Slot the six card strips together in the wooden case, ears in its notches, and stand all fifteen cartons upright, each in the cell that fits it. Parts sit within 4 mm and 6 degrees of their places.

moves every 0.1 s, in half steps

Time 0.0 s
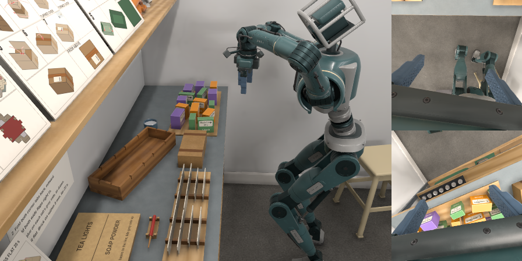C530 R555676677501600499469500405110e596633739 L549653603499600501531499595110e586600537

hold
B501502503
B503506510
B506511520
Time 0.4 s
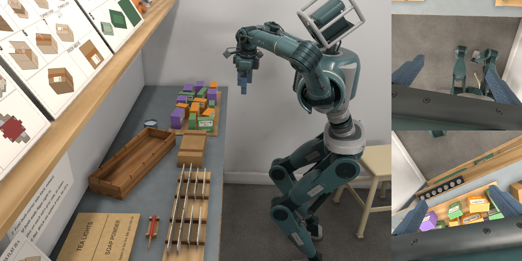C530 R553676674501600499471499404110e594633738 L548653600499600501529500596110e586600536

B509517530
B512522539
B514527548
B515531554
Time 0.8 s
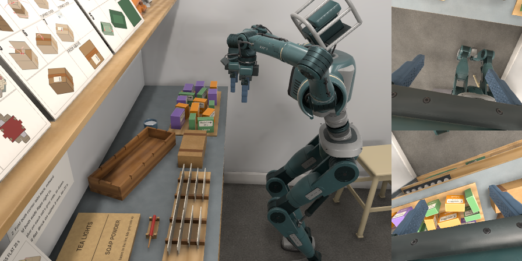C530 R540676654501600499483500401110e576633724 L545653580499600501517500599110e590600522

B517534560
B518536563
B518537566
B518538566
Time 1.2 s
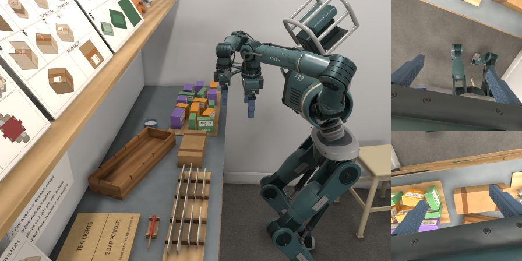C530 R527676620501600500502500400110e549633696 L546653549499600501498499600110e601601501

B518537565
B518536562
B516533558
B515530553
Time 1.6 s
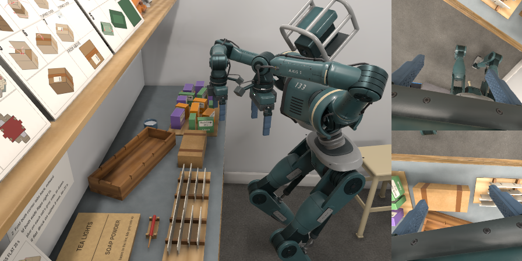C530 R520676586501600500520500402110e528633664 L552653519499600501480499598110e615601482

B513525546
B511520537
B508515527
B505510518
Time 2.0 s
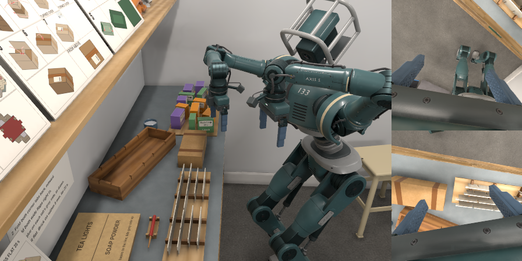C530 R519676566501600500530500405110e518633642 L557653503499600501470499595110e625601471

B502505509
B504502507
B509504515
B517507530
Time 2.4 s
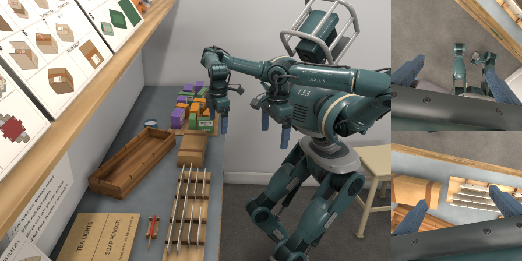C530 R518676561501600500534499406110e515633636 L559653499499600500466500594110e628600469

B524511543
B530514554
B534517562
B538519570
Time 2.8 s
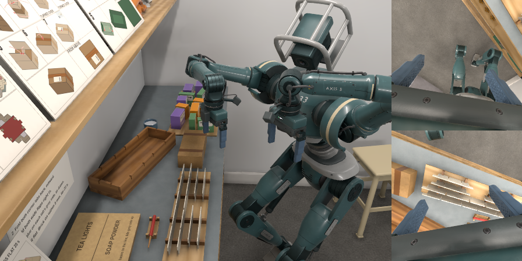C530 R513676533501600500549500413110e499633611 L564653479499600500451499587110e636600462

B541520575
B542521577
B542521577
B541521575
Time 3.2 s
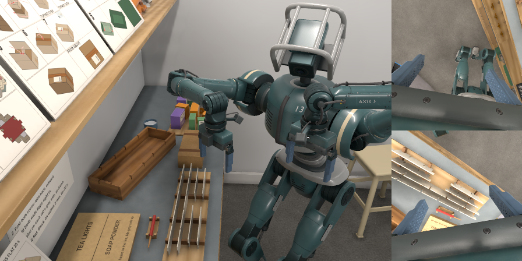C530 R514676495501600500567500426110e483633568 L575653454499600500433499574110e650601454

B538519571
B534517564
B530515555
B525512545
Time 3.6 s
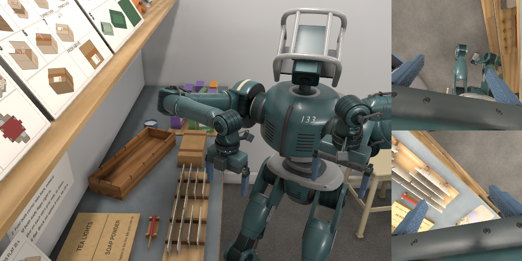C530 R521676466501600501580500440110e477633529 L589653436499600500420499560110e663601450

B518508533
B511505521
hold
hold
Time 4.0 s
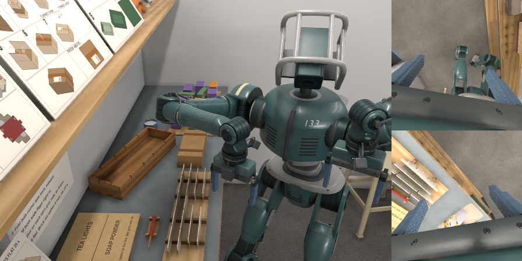C530 R525676458501600501583500444110e477633515 L594653432499600500417499556110e668601449

hold
hold
hold
hold
hold
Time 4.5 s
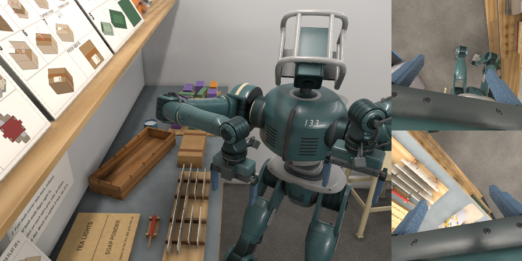C530 R524676458501600501583500444110e477633516 L594653432499600500417499556110e667600449

hold
R497500500500502500500
R490502504500510500500
R481504509499520501500
R472504514499528501500
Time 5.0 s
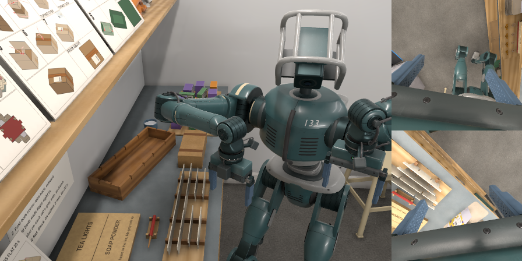C530 R522677460500600500577500436110e476633517 L594653432499600500417499556110e667600449

R467506520500536503500
R458508525500546503500
R452510531499554501500
R448510535499562501500
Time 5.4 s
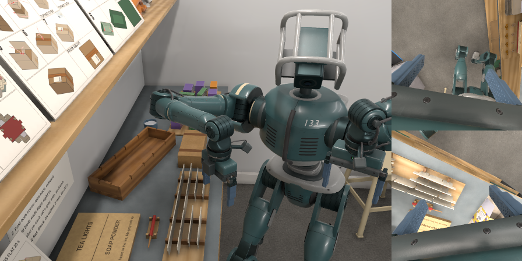C530 R512679465499600500549500413110e471633525 L594653432499600500417499556110e667600449

R446514542499568501500
R444516546497572503500
R444516551497576503500
R447518557499580501500
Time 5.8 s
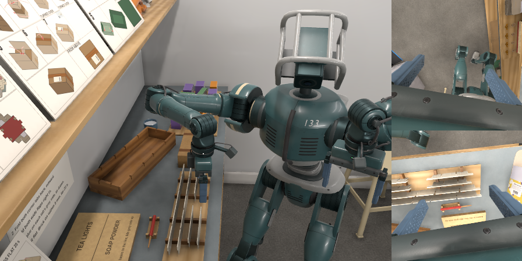C530 R501682476497600499496499400110e465635539 L594653432499600500417499556110e667601449

R451520562497584500500
R455522563497584500500
R460522563499584499500
R466522564499582499500
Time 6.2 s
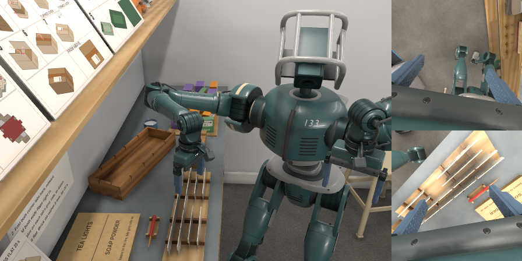C530 R491687489497600500439498421110e462639555 L594653432499600500417499556110e667601449

R472522561499578499500
R476522560499576499500e503514568
R483522556499570499500e506510565
R489518551499564499500
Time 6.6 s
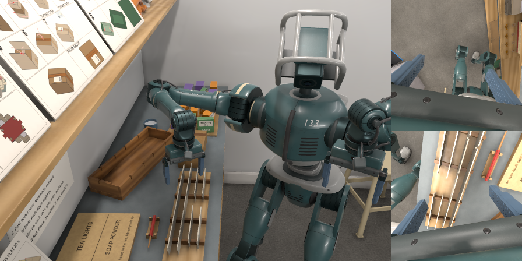C530 R487691501498600500407498464110e462643570 L594653432499600500417499556110e667601449

R492516545500558497500
R494516541500550497500
R497514535500542497500
R499510525499534499500
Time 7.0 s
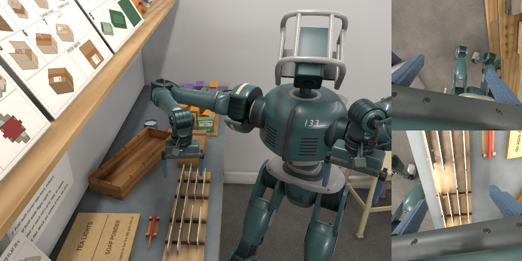C530 R486694510500600500400500499110e464646580 L594653432499600500417499556110e667601449

R501508518500524500500
R500504511500514500500
R500502506501506499500
hold
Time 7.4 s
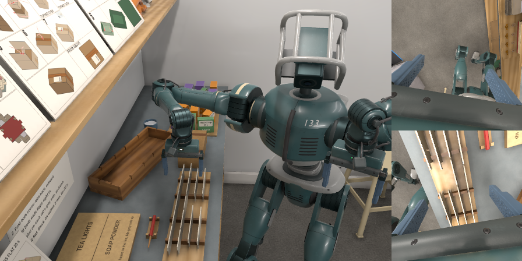C530 R486695512500600500400500508110e465648584 L594653432499600500417499556110e667600449

hold
R501510499500500500460
R501522499500500500460
R501530499500500500460
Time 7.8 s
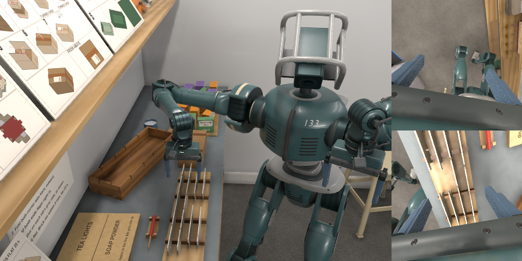C530 R486698512500600500400500508091e465648583 L594653432499600500417499556110e667600449

R500532497499500501460
R501534499500500500460
R501534499500500500460
R501534499500500500460
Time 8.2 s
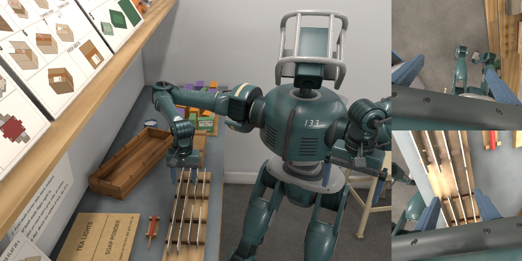C530 R486706511500600500400500509055e464650583 L594653432499600500417499556110e667600449

R501532499500500500460
R501532499500500500468
R500534497
R500534497
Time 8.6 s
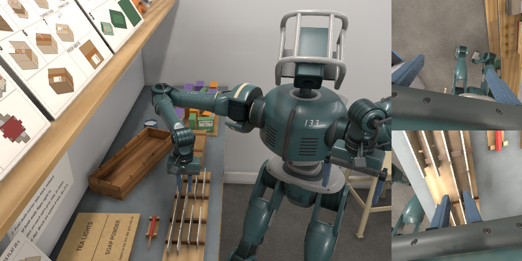C530 R487713511500600500400500508020e464651582 L594653432499600500417499556110e667600449

R501534499e499500499
R501534499
R500536500
R500542500
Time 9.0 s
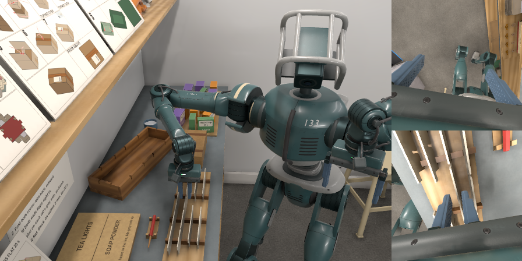C530 R487721511500600500400500509019e464652581 L594653432499600500417499556110e667600449

R500542500
R500532500
R500520500
hold
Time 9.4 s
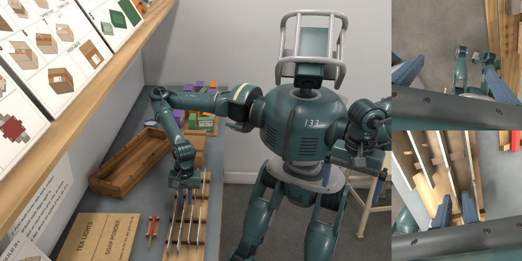C530 R487727511500600500400500509019e463654580 L594653432499600500417499556110e667600449

R500502500500498500481
hold
R500500500
hold
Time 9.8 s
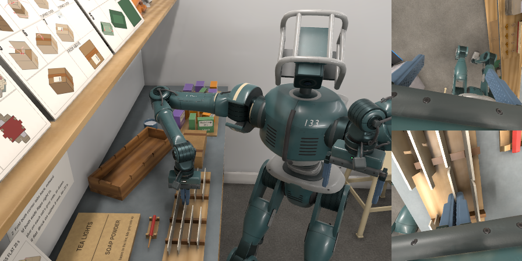C530 R487727511500600500400500508002e463654580 L594653432499600500417499556110e667600449

hold
hold
R500498500
R500488500
R500472500
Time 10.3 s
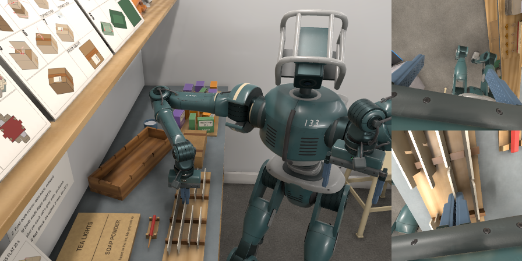C530 R487725511500600501400500508002e463654580 L594653432499600500417499556110e667600449

R501446499
R501424501
R494410508500502500500
R486410521500504500500
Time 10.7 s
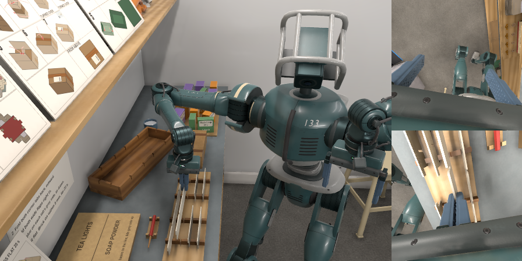C530 R486709512500600500400500509002e464651583 L594653432499600500417499556110e667600449

R465432551501508499500
R444462581503512500500
R433486599503514500500
R430496605503514500500e567534596
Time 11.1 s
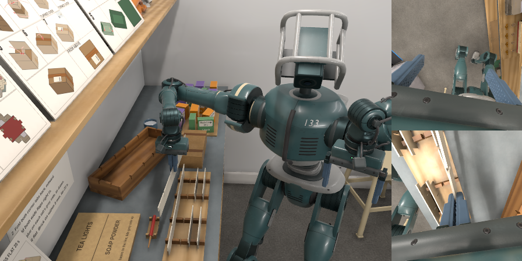C530 R474701529500600501401500517002e473654601 L594653432499600500417499556110e667600449

R429500606503516500500e569540586
R429502606503516500500
R429504606503516500500
R429502606504516499500
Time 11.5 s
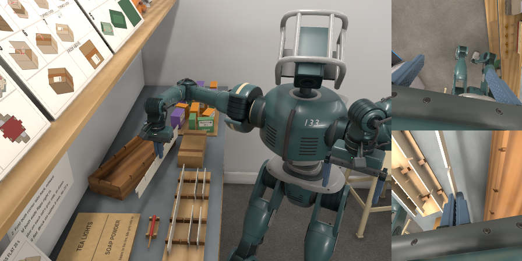C530 R460701551501600501404501528002e487661617 L594653432499600500417499556110e667600449

R426502606504514499500e546490539
R426502606503514500500e540480531
R432500600504514502500e530474524
R438502592504514502500e519476515
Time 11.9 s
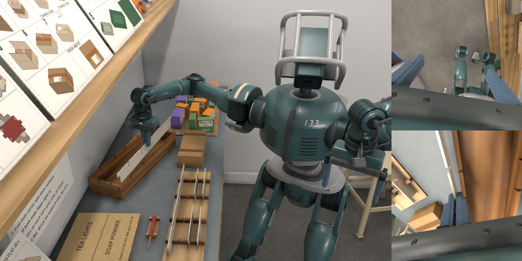C530 R445701573502600503407501538002e496658623 L594653432499600500417499556110e667601449

R449514571503510503500
R462526551501508501500
R480528529
R492524512
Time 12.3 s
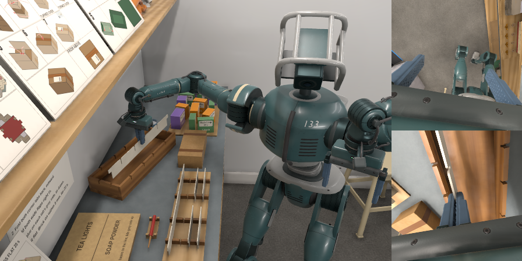C530 R439706582502600503409500542002e498656625 L594653432499600500417499556110e667601449

hold
hold
R499500499
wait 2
R497504500
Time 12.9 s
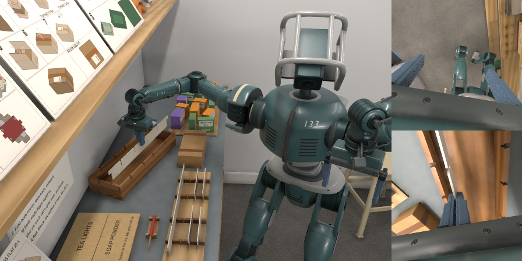C530 R438707582502600504409500542002e498656625 L594653432499600500417499556110e667601449

R497508500
R496510498
R496512498500498500500
R497512500
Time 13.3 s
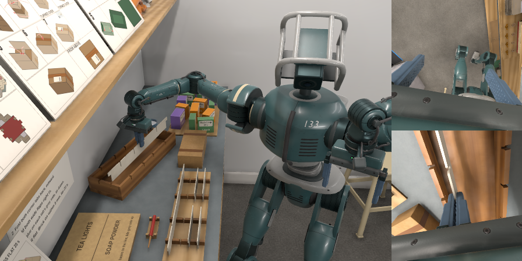C530 R437709582502600504409500542002e497656624 L594653432499600500417499556110e667601449

R500510500
R500510500
R500512500
R500512500
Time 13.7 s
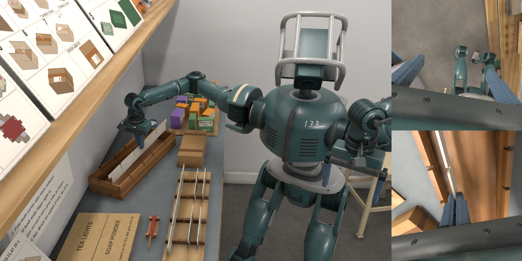C530 R437711582502600504409500542002e497656624 L594653432499600500417499556110e667601449

R500512500
R500510500
R499510499
R499512499
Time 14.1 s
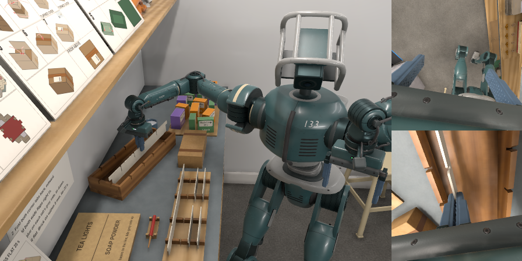C530 R437714582502600504409500542002e497656624 L594653432499600500417499556110e667601449

R499512496499500501500
R499510496e501510501 Le500498500
R500510497496500501500
R499512499496500501500
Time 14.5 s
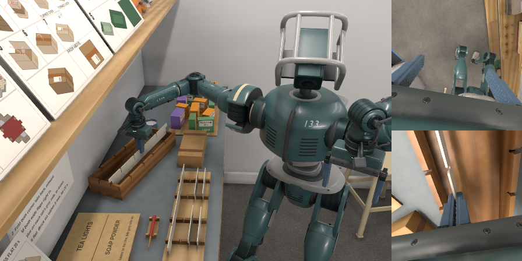C530 R437716581501600502409500542002e497657625 L594653432499600500417499556110e667601449

R500512500
R500512500499500501500
R501512501
R501510501
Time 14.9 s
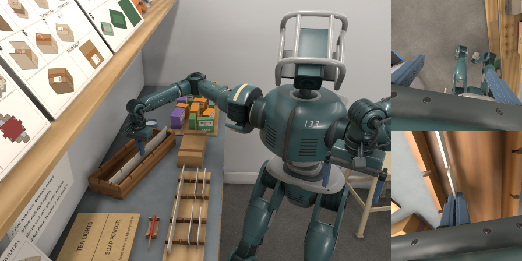C530 R437719581500600500409500542002e498657625 L594653432499600500417499556110e667601449

R501510501
R500512500
R500512500
R500510500
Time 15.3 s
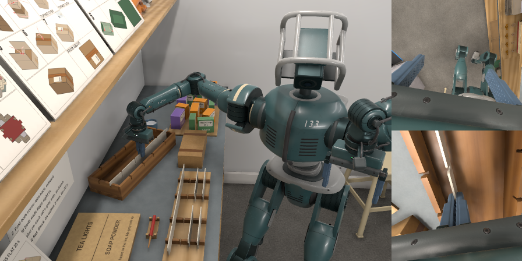C530 R437721581500600500409500542002e498657625 L594653432499600500417499556110e667601449

R500510500
R500512500
R500512500
R500512500
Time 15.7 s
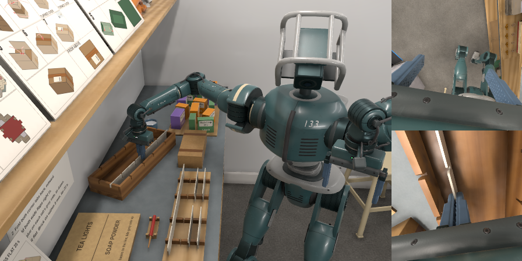C530 R437724582500600501409500542002e498657625 L594653432499600500417499556110e667601449

R500510500
R501512501
hold
R499502501500500500500
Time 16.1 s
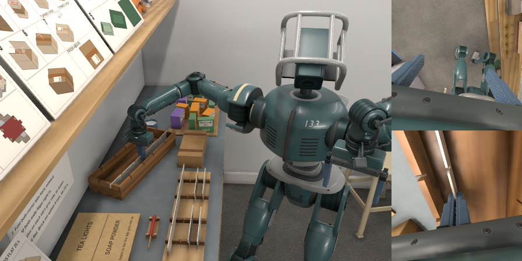C530 R437724581500600500409500542002e498657625 L594653432499600500417499556110e667601449

hold
hold
R501502501
hold
hold
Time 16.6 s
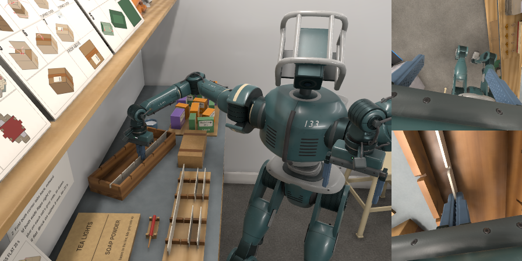C530 R437724581499600500409500542002e498657625 L594653432499600500417499556110e667601449

R501502501500500497513
hold
hold
hold
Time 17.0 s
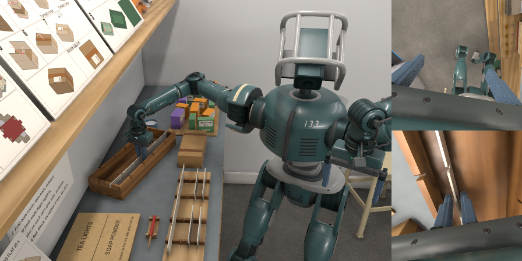C530 R437725582501600500409501542015e497657625 L594653432499600500417499556110e667601449

hold
R500490500
R500478500
R500456500
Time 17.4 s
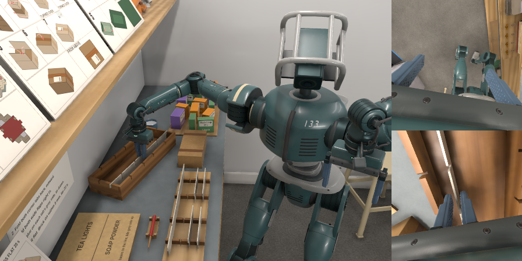C530 R437721582501600500409501542015e498657625 L594653432499600500417499556110e667601449

R501436499
R515436475500496500500
R533450445500492500500e493502495
R549472417500488500500e483504491
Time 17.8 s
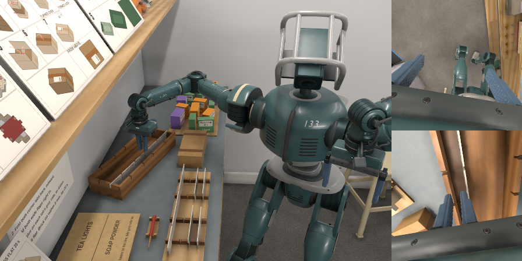C530 R442709574500600500408500538015e498656625 L594653432499600500417499556110e667601449

R556490405500486500503e477504483
R562500399500486500500e467498479
R561500398500486500500e457498468
R564502398500486500500
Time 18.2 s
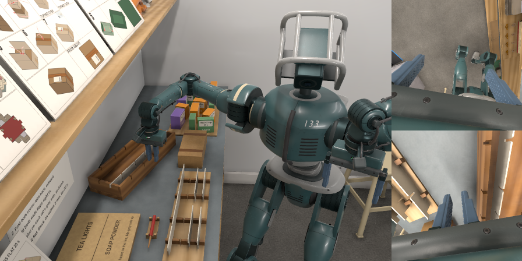C530 R455709553500600501404500528018e491656620 L594653432499600500417499556110e667601449

R561498398500484500500
R562502399499484499500
R562502399499486499500
R562500399499486499500
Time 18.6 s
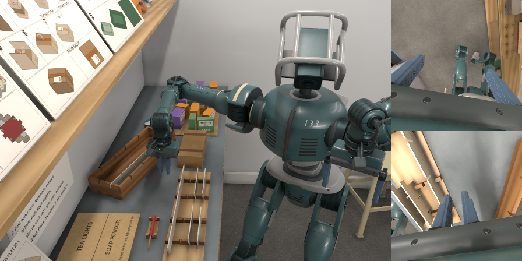C530 R469709531500600501402500517018e478654608 L594653432499600500417499556110e667601449

R561500401500486500500
R552512414499488501500
R541528432497490500500
R524534461499494499500
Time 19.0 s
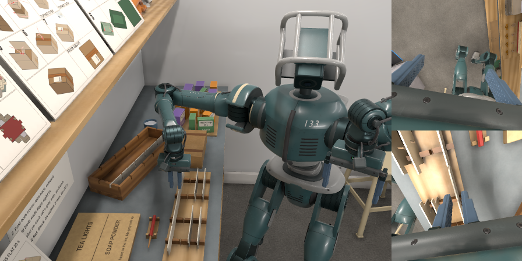C530 R479713514500600500400500509018e467654590 L594653432499600500417499556110e667601449

R509528483
R502518496
hold
hold
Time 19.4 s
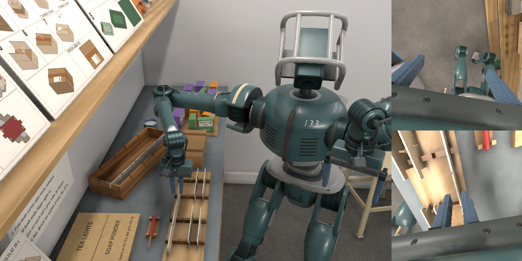C530 R479716513500600500400500509018e466655587 L594653432499600500417499556110e667601449

R499500501500498500500
hold
hold
R500508500
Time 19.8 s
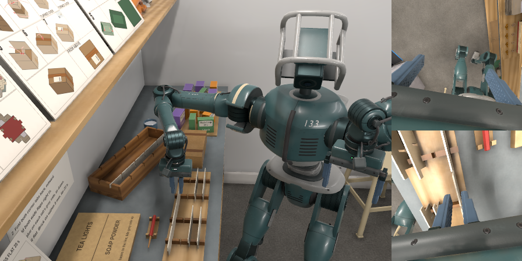C530 R479716513500600500400500508018e466655587 L594653432499600500417499556110e667601449

R500516500
R499530499
R499538499
R500538500
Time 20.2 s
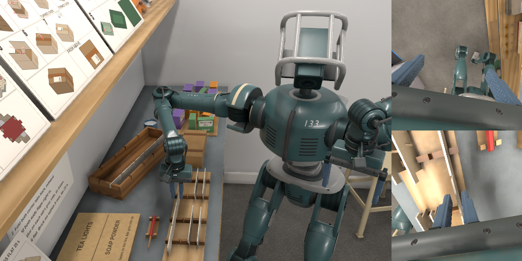C530 R479723513500600501400500508018e466656586 L594653432499600500417499556110e667601449

R500530500
R500520500
R500512500
hold
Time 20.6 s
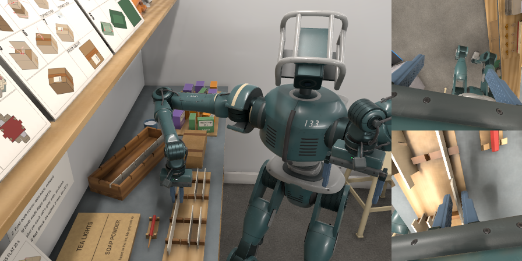C530 R479727513500600501400500508018e465657586 L594653432499600500417499556110e667601449

R500502500500500500482
hold
hold
hold
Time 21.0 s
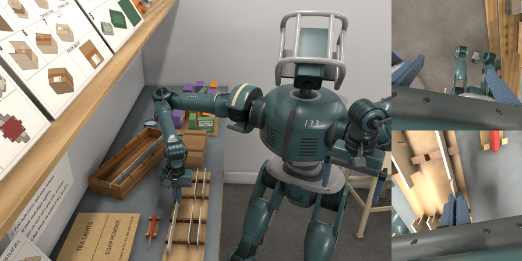C530 R479727513500600501400500508002e465657586 L594653432499600500417499556110e667601449

R500498500
R500486500
R500470500
R500444500
